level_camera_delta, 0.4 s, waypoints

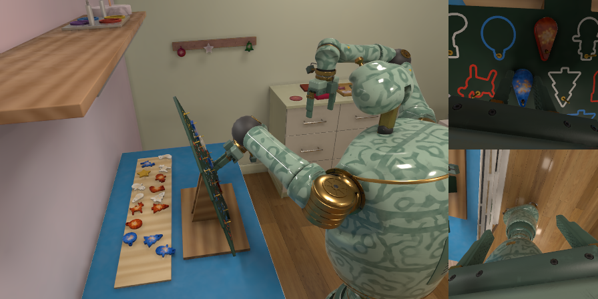R 335 462 1085, -2 100 -1, 80 2 59, 110. L -63 673 1056, -78 59 -19, 8 -20 -98, 34. Base. Camera 862, -2 49 87, 100 4 0

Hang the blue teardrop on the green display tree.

L500500501500500500515
